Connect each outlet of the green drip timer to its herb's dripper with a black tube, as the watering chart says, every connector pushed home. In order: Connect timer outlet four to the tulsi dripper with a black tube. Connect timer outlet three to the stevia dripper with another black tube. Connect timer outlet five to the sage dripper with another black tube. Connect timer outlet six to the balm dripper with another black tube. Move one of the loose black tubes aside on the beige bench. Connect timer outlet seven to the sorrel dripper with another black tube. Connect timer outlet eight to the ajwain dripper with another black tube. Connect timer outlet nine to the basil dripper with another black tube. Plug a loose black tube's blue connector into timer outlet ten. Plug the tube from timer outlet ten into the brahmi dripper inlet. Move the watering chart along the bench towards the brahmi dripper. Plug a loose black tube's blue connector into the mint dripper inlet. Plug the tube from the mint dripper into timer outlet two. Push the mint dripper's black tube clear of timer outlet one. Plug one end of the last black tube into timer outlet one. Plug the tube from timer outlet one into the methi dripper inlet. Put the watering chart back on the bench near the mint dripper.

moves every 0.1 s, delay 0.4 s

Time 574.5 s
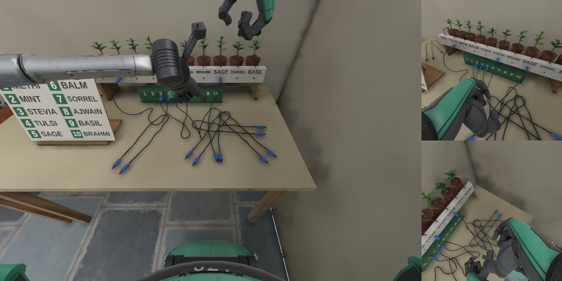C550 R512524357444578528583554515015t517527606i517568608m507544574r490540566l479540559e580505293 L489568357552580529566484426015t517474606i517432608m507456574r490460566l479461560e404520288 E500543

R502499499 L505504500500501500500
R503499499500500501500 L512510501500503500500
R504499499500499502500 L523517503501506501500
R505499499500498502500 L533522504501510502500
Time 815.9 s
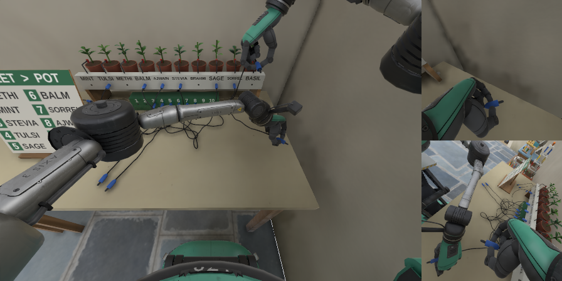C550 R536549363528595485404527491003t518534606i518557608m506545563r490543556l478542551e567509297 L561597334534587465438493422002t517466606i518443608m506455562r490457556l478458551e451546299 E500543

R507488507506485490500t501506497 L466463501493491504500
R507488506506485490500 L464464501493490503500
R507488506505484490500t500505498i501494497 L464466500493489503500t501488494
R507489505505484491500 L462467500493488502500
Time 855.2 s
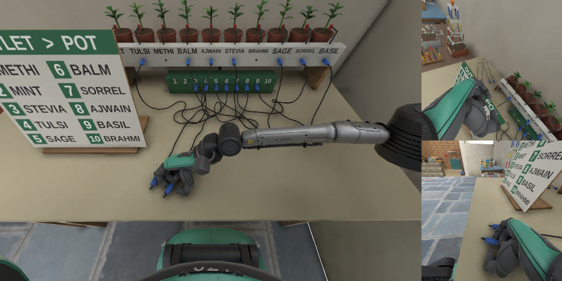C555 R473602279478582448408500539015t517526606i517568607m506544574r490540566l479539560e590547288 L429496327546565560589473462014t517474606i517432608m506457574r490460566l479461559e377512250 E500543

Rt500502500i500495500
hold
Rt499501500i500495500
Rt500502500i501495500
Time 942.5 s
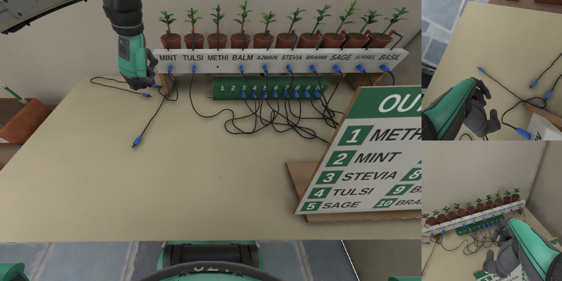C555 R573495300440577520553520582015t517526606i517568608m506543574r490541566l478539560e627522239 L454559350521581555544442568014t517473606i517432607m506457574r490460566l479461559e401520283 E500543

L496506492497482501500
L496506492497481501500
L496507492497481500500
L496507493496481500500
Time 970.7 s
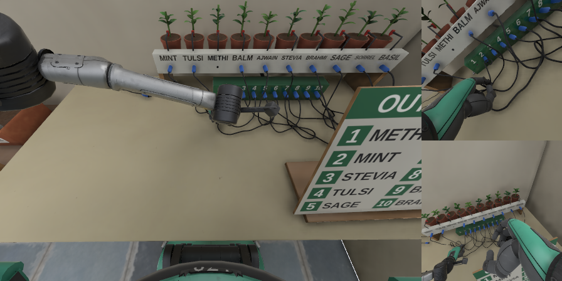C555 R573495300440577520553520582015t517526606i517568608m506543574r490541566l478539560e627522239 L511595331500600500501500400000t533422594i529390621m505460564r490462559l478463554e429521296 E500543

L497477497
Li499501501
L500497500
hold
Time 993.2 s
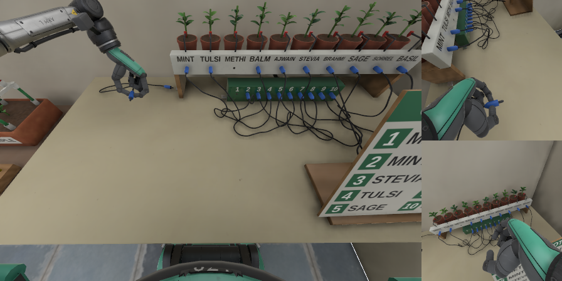C555 R573495300439577520553521582015t517526606i517568608m506543574r490541566l478539560e627522239 L433575348472586457410461481002t517466606i520443608m506454562r490457555l478458551e405523287 E500543

L499491499502517509500
L499491498502517509500
L498491498502517508500
L497490497502518508500t504489494
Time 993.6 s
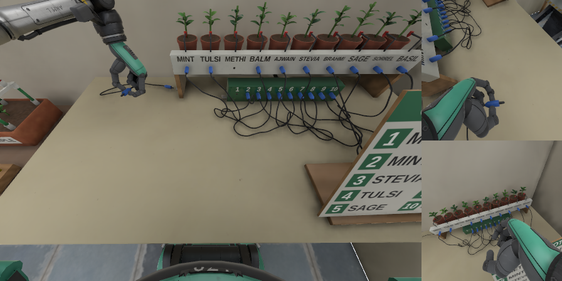C555 R573495300439577520553521582015t517526606i517568608m506543574r490541566l478539560e627522239 L432571347452581467414450502002t517466606i524443608m506454562r490457555l478458551e409519288 E500543

L498490496503518507500
L498489496503517507500
L497489496503517507500
L497489495504518506500
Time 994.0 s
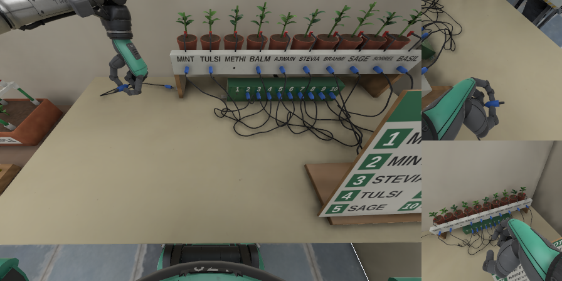C555 R573495300439577520553521582015t517526606i517568608m506543574r490541566l478539560e627522239 L430567347436575484424439521002t517466607i524444608m506454562r490457555l478458551e410516288 E500543

L497489494504518506500e489489490
L497488493504518506500e489488489
L497487493504518505500
L497486493505518504500t504488494i497512493
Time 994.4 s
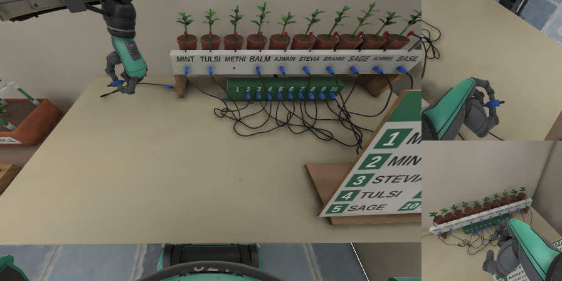C555 R573495300439577520553521582015t517526606i517568608m506543574r490541566l478539560e627522239 L429562346427568505438430536002t518466607i524443608m506454562r490457555l478458551e408512286 E500543

L496485492505517504500
L495484491505517504500
L495483491504518503500i499511494
L495481489504519503500
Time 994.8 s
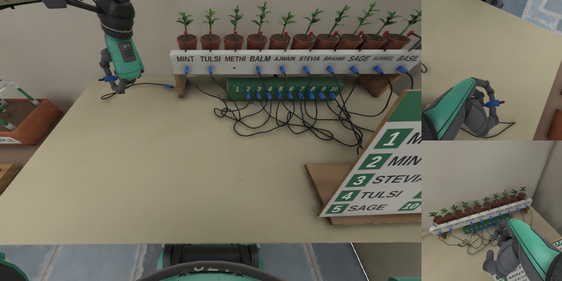C555 R573495300439577520553521582015t517526606i517568608m506543574r490541566l478539560e627522239 L428557345426560529456423546002t518466607i524443608m506454562r490457555l478458551e403508281 E500543

L494478487504518503500
L493474486503517503500i502510494
L493471487502517502500
L492468490502517502500
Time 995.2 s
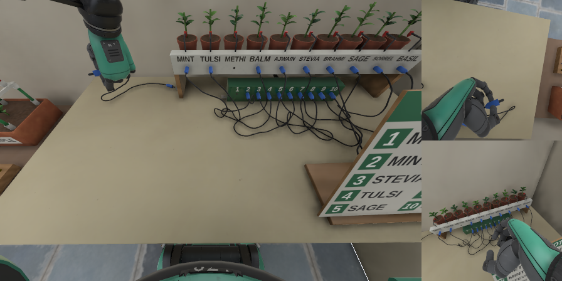C555 R573495300439577520553521582015t517526606i517568608m506543574r490541566l478539560e627522239 L426550342433553552473418550002t520466606i520443609m506454562r490457555l478458551e396506275 E500543

L491467492502516503500
L491465494503516504500e489497480
L492464495503517504500e491496481
L492463497502517504500
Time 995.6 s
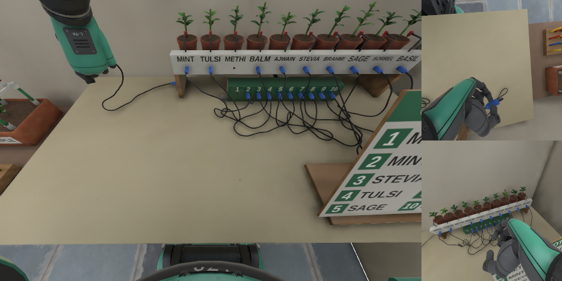C555 R573495300439577520553521582015t517526606i517568608m506543574r490541566l478539560e627522239 L424539337448548571490414550002t521466606i520443609m506454562r490457555l478458551e388505265 E500543

L491461499502517504500
L492461500503517504500
L493461500504518504500
L494461500504518505500
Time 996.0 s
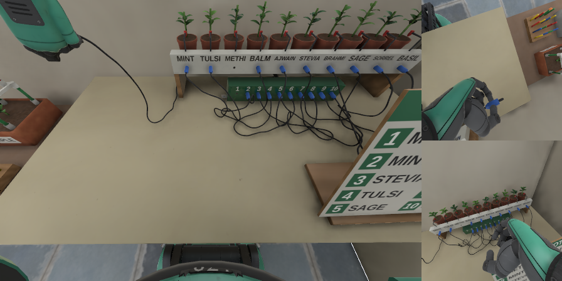C555 R573495300439577520553521582015t517526606i517568608m506543574r490541566l478539560e627522239 L421525335465543583506412548002t521466606i520443609m506454562r490457555l478458551e383504257 E500543

L494460498504518505500
L495459497505518505500t501488494i501512493e498495489
L495457497505517505500t501489494i501511493
L496456496505516504500t501489495
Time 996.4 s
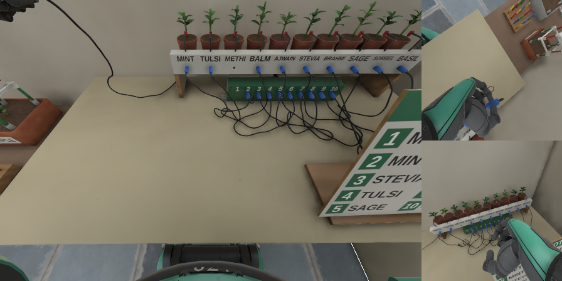C555 R573495300439577520553521582015t517526606i517568608m506543574r490541566l478539560e627522239 L419508335485538591523411540002t521465606i520443609m506454562r490457555l478458551e381504251 E500543

L496457496504514504500t501488494i500512492
L496458496504512504500t501486492i500514490
L497460496504509504500t501488494i500512492
L498469497503506503500t501486493i501514491
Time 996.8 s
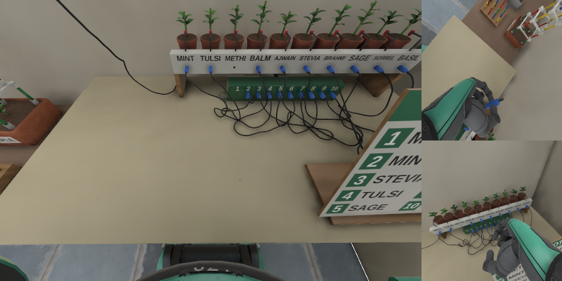C555 R573495300439577520553521582015t517526606i517568608m506543574r490541566l478539560e627522239 L417490334507532595538412527002t521466606i521443609m506454562r490457555l478458551e380501247 E500543

L499480498t501488494i501512493
L500490500501501501500t501490495i502510494
hold
hold
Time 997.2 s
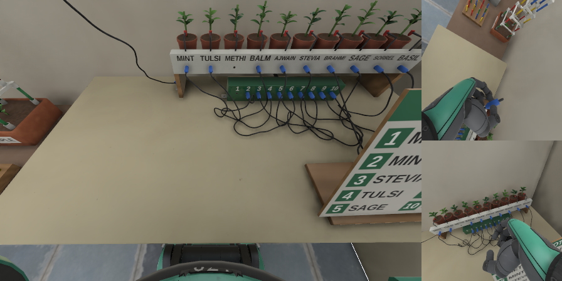C555 R573495300439577520553521582015t517526606i517568608m506543574r490541566l478539560e627522239 L416473332523528593547413514002t520465606i520443609m506454562r490457555l478458551e382497248 E500543

hold
hold
hold
hold
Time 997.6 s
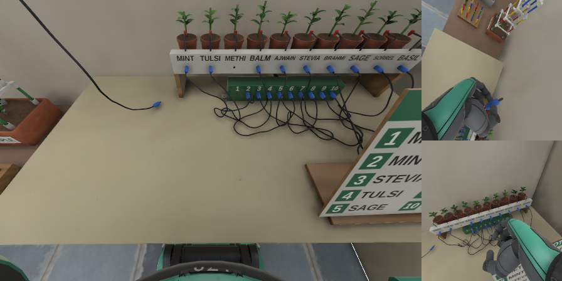C555 R573495300439577520553521582015t517526606i517568608m506543574r490541566l478539560e627522239 L416467332525527593549414512002t521466606i519443608m506454562r490457555l478458551e383495248 E500543

hold
hold
hold
Lt499490495
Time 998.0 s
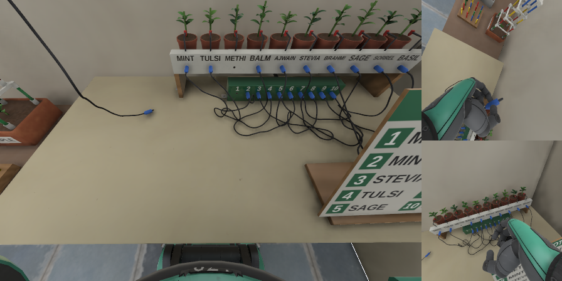C555 R573495300439577520553521582015t517526606i517568608m506543574r490541566l478539560e627522239 L416467332525527593549414512002t521466606i519443608m506454562r490457555l478458551e383495248 E500543

hold
hold
hold
hold
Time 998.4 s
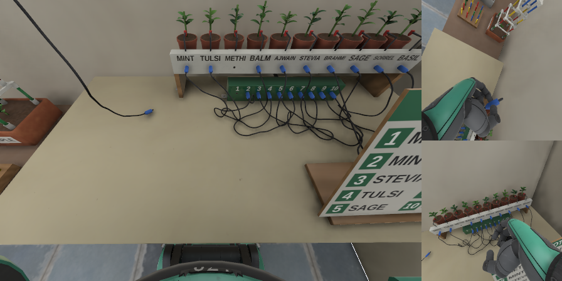C555 R573495300439577520553521582015t517526606i517568608m506543574r490541566l478539560e627522239 L416467332525527593549414512002t521466606i519443608m506454562r490457555l478458551e383495248 E500543

hold
hold
hold
hold
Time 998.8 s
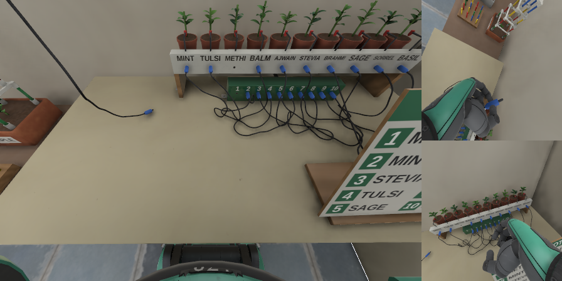C555 R573495300439577520553521582015t517526606i517568608m506543574r490541566l478539560e627522239 L416467332525527593549414512002t519466606i519443609m506454562r490457555l478458551e383495248 E500543

hold
hold
hold
hold
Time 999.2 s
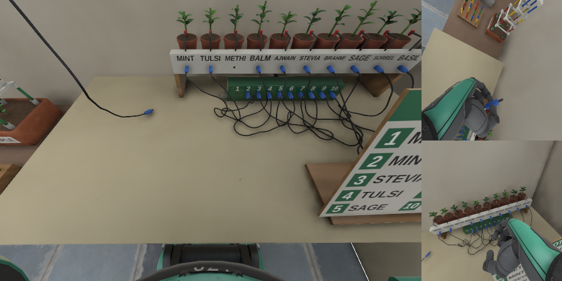C555 R573495300439577520553521582015t517526606i517568608m506543574r490541566l478539560e627522239 L416467332525527593549414512002t519466606i519443609m506454562r490457555l478458551e383495248 E500543

hold
hold
hold
hold
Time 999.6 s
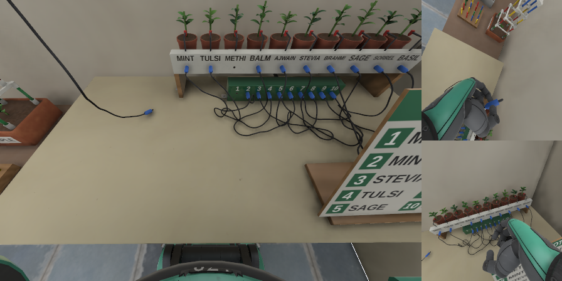C555 R573495300439577520553521582015t517526606i517568608m506543574r490541566l478539560e627522239 L416467332525527593549414512002t519466606i519443609m506454562r490457555l478458551e383495248 E500543

hold
Li502511493
hold
hold
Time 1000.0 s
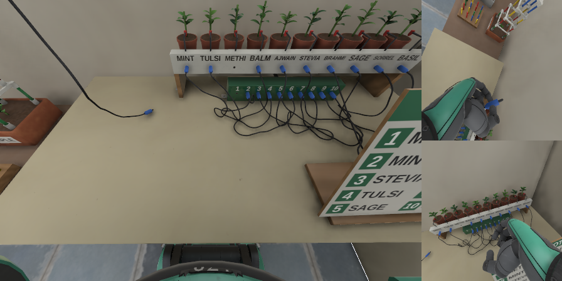C555 R573495300439577520553521582015t517526606i517568608m506543574r490541566l478539560e627522239 L416467332525527593549414512002t519466606i519443609m506454562r490457555l478458551e383495248 E500543

L506502498500502499500
L515504496500504498500
L527506490499507498500e499499496
L536506483499511498500
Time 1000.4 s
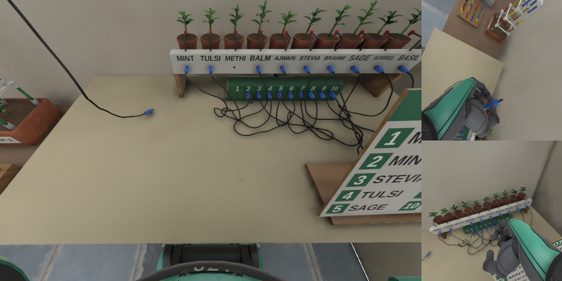C555 R573495300439577520553521582015t517526606i517568608m506543574r490541566l478539560e627522239 L416467332525527593549414512002t519466606i518443608m506454562r490457555l478458551e383495248 E500543

L541504478498512499500t500489494i503512492
L542502477498511500500t500486493i503514491
L543504480498510502500t501484491i504516489
L544508485497509503500t501482490i504518488
